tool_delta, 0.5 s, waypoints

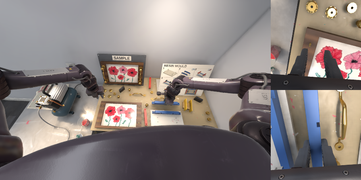R 257 725 310, 1 100 0, 4 0 100, 19. L -283 647 324, 0 100 -1, 99 0 13, 30. Base. Camera 791, 0 86 52, 100 0 0

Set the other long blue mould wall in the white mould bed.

R499461471500501500481 L500500500 B500500500
